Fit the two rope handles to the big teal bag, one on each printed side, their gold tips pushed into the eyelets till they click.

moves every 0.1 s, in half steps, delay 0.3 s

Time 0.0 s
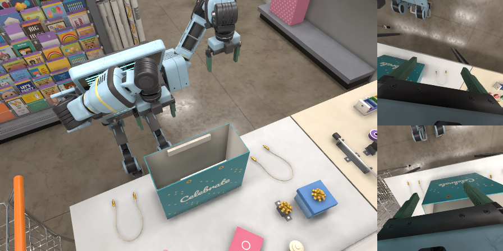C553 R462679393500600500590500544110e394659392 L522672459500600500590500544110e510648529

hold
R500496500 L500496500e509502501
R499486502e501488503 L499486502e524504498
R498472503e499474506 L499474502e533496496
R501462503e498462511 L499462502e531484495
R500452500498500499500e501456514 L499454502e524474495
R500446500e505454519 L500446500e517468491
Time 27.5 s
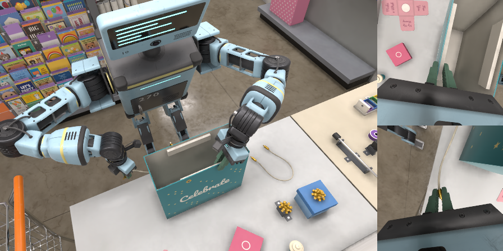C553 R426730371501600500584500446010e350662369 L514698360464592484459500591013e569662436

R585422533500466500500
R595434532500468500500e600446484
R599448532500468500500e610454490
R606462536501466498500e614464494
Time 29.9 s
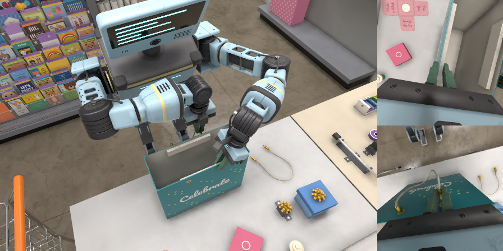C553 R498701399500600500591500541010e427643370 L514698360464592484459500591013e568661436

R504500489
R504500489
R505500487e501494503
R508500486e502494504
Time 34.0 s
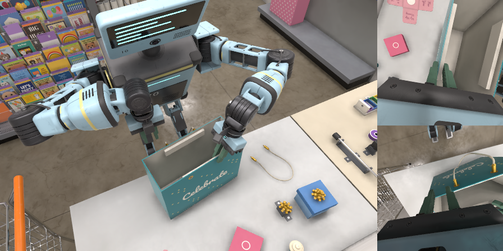C553 R455684378501600500591499540028e380641364 L513698368467592478443500582013e574660443

hold
hold
hold
hold
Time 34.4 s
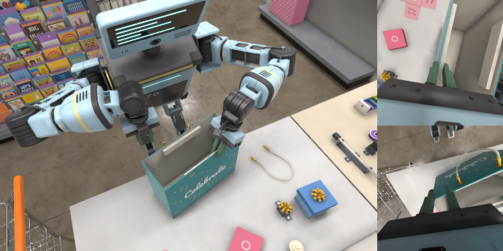C553 R453684377501600500591499541028e377642364 L512698372469592475437500577013e576659446

hold
hold
hold
hold
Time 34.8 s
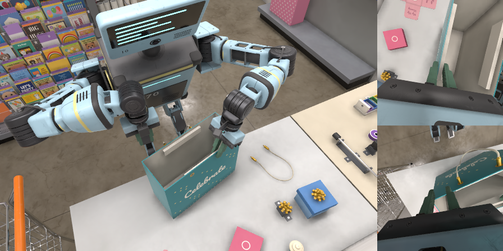C553 R453684377500600500591500540028e377642364 L512698372469592475437500578013e576659446

hold
hold
R519502511503514502505 L500500500501500498532
R539506520510534503509 L500494500
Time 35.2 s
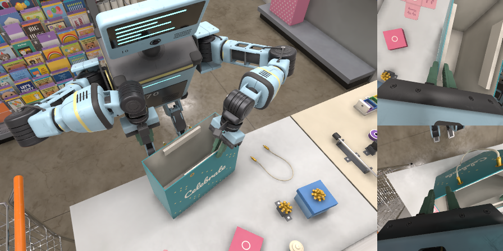C553 R453684377500600500591500540028e377642364 L512698372469592475437500578013e576659446

R550512526515552502500e547488499 L500470500
R555514529520564502506e542490499 L503446499500498500507
R558508531523570500500e542494499 L513440501501488498500
R564502533524570495500e535496499 L531452502503478495497
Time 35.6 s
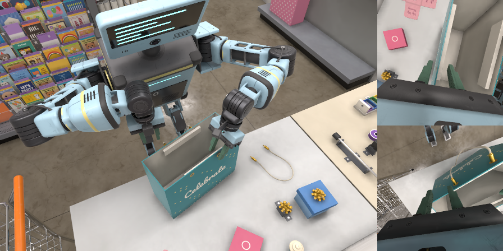C553 R458685380499600505597499524037e382641364 L512697372470592476437500578044e575658445

R571498534523570492500e530496501 L564480505508462493500
R572492532521570491500e521492503 L595504511511450493496
R569490528519570490500e518488506 L611526520512444491500
R564492525516566488503e509484508 L611542532515442490496
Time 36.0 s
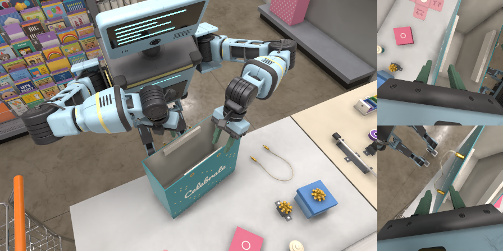C553 R472687387507598521596499472043e391639364 L517686372475593474428500569041e575652446

R549500519510550490500e509486508 L599558545518442492500
R536508514507532492500 L584572555519444495496
R519506507 L566586561518442497500
R505502503501504498500 L552596562517440498500
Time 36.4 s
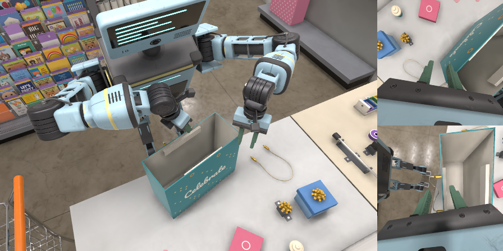C553 R486685393526593526571500429046e396636365 L541693378491597477406499533033e580652456

L537602556516436500500e517530531
L524606551513432501500e515532522
L518612545511432502500e510538515
L514614540510438503500e510542515
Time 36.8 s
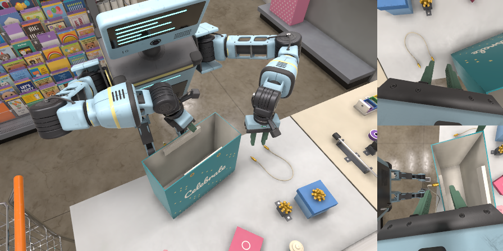C553 R490686395531592525563500422046e397635366 L554712391500599489401499488029e586658466

L508610530507448504500e507540508
L506600522504462505500
L504578514503476502500
L501552505502488501500
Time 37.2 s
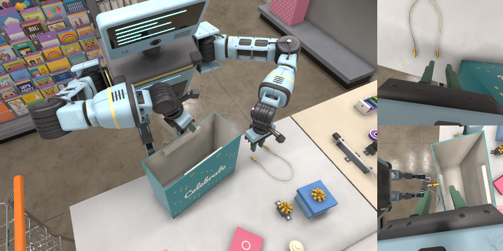C553 R490686395531592525563500422046e397635366 L557737400501600498418500443029e588667470

L498526499
hold
hold
hold
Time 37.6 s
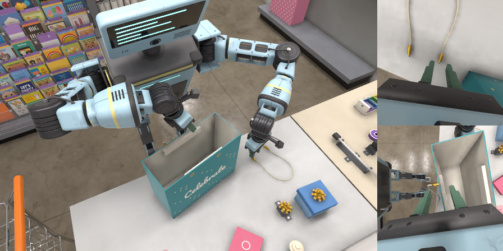C553 R490686395531592525563500423046e397635366 L558752403500600500428500431029e588674470

hold
R500518496500502500492 L506518494500504500500
R501536491499502502489 L510534490500508500500
R502546492 L507542492
R504544498 L503540495
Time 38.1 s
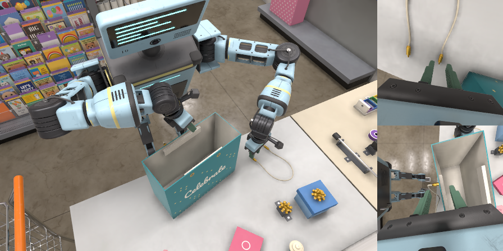C553 R490687395531592525563500422046e397635366 L558753402500600500427500431029e588674469

R503540502500502500500 L500532500
R503534502 L500518500498500499500
R502520501 L500508500
hold
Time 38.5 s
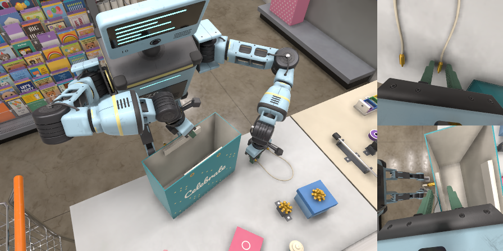C553 R490696394530592524562500422035e398639364 L560762401500600500425500433029e588678467

L499508502
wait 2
L500506500
R500500500500500500465 L500504500500500500471
hold
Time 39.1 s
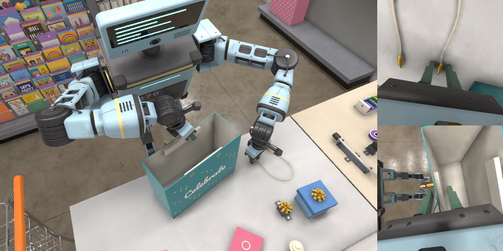C553 R490700394530592524562500421035e399641363 L559762401500600500425500433029e587679467

hold
hold
L502498501
L500472500e502480504
L500436493500496500500
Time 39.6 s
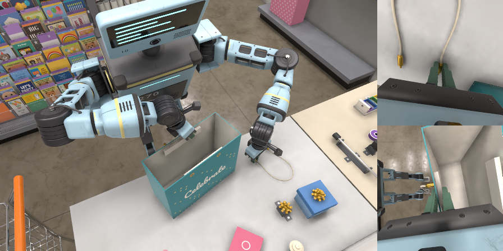C553 R490700394530592524562500421013e399640363 L559762401500600500425500433010e587679467

L499404478500488500500
L496390463500480500500
L489396438500476500500
L480408422502478501500e471456435
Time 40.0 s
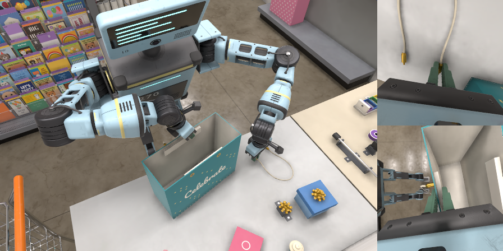C553 R490700394530592524562500421013e399641363 L559756400500600499426500433009e588675467

Re501494503 L465416420502496501500
L455420430501518498500
L450428443498526499500
L447438451498522499500
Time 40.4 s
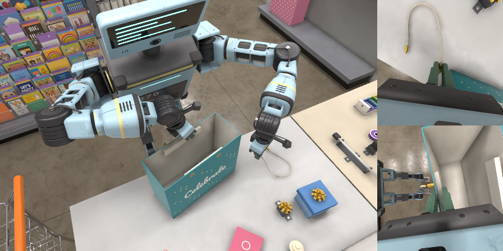C553 R490700394530592524562500421012e399641363 L557733388500600500438500422009e584666459

L447446460500516500500
L447452465500512500500
L446456466500508500500
L443458467500504500500
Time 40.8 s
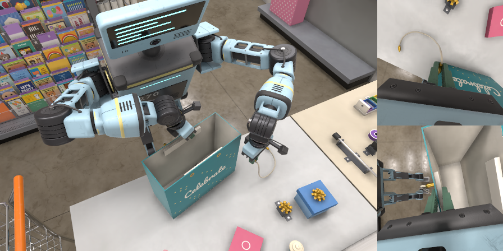C553 R490700394530592524562500421012e399640363 L547717375500600500427500432009e576659446

L438460471500502500500
L438464476498502499500
L442474485
L450484494500502500500
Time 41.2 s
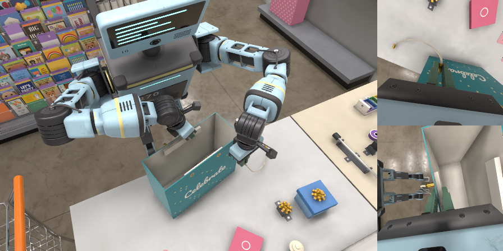C553 R490700394530592524562500421012e399640363 L535707367500600500423500437009e567655437

L470492496
hold
hold
hold
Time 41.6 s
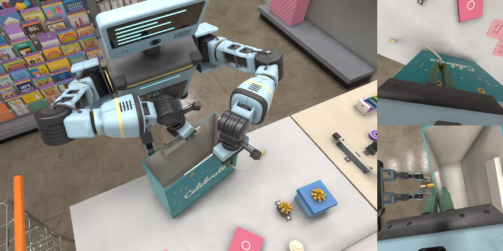C553 R490700394531592524562500421012e399640363 L522701364501600500422500438009e560651430

hold
hold
hold
hold
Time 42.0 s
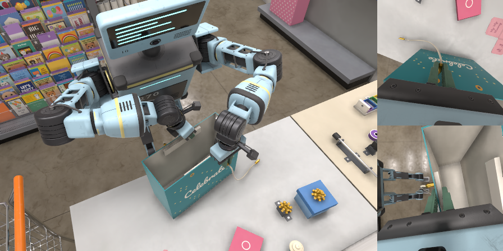C553 R490700394530592524562500421012e399640363 L521701363500600500422500438009e559651430

L497498505499498502500
L494496510
L492496514
L489500515502500501500e501490505
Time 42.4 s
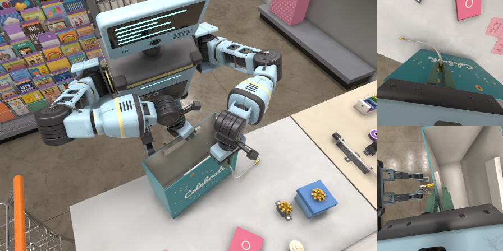C553 R490700394530592524562500421012e399640363 L521701363500600500422500438009e559651430

L490500513
L491500511
L493500512500498500500
L492500514
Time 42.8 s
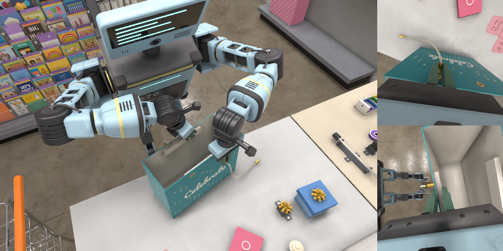C553 R490700394531592524562500421012e399640363 L519700366500600500422499437009e560650431

L491500516502498501500
L489500515
L490500513
hold
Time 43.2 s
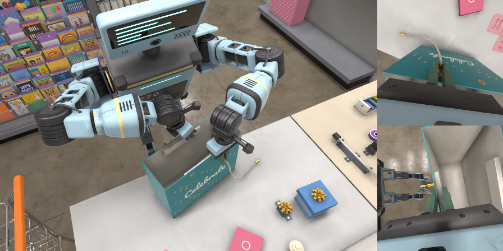C553 R490700394530592524563500422013e399640363 L518700368500600499423499436009e561649432

hold
hold
hold
L490502510
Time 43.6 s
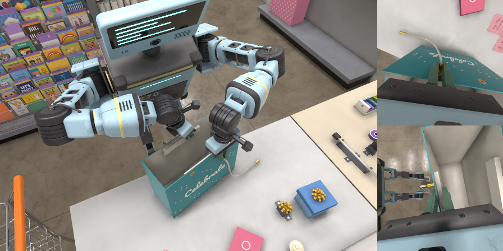C553 R490700395530592524563500423013e399640363 L517700369500600499424499436009e561649433

L489502512
L489502512
L489502512
L489502512503500502500
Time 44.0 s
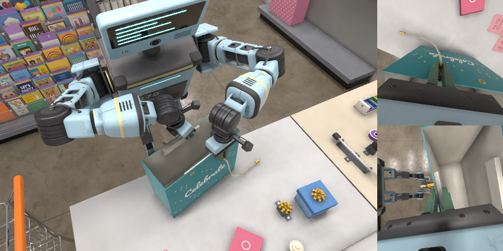C553 R490700395530592524563500423013e399640363 L517700370500600499424499436009e562649433

hold
hold
L494502503503502502500
L498502496503504502500
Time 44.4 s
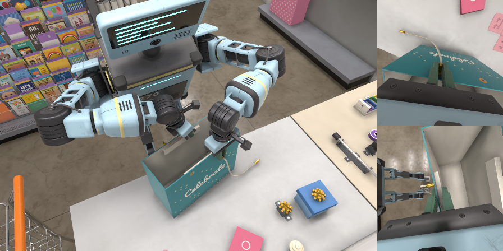C553 R490700395530592524563500423013e398640363 L517700370501600498424499435010e562649433

L502500489503504502500
L504500486502504501500
L504500489
hold
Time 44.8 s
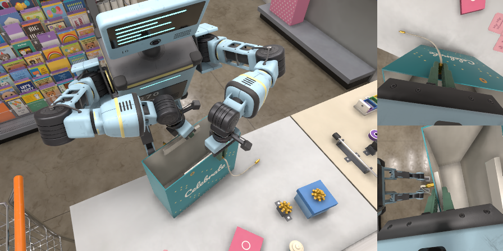C553 R490700395530592525563500422013e399640363 L517700370500600499423500436009e561649433

hold
hold
R500500500500500500500 L500500500500500500500
hold
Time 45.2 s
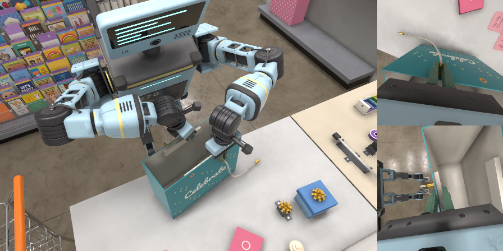C553 R491700393531592524562500421012e399640363 L517700368500600500422500437009e560650432

hold
hold
R500500500500500500521 L500500500500500500518
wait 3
L501498498
R490500494 L511482493500504500500
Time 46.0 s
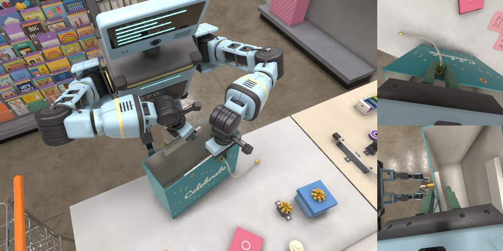C553 R491700394531592524562500421034e399640363 L517700368500600500422500437028e560650432

R477500487500498500500 L527462485500510500500
R466500478 L547464490500524500500
R461500471 L563480502500538500500
R459500467 L580512521500548500500
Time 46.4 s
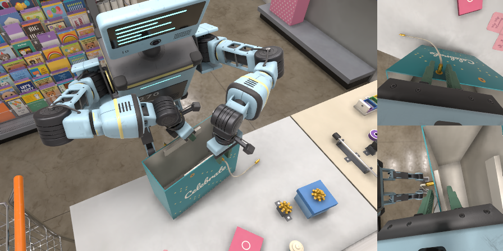C553 R489700393531592524562500421033e398640363 L519698367500600500421500439027e560649432

R461500468 L587538537500556500500
R465500473 L589556547500560500500
R474500481 L586562547500560500500
R485500489e485498503 L580568549500558500500
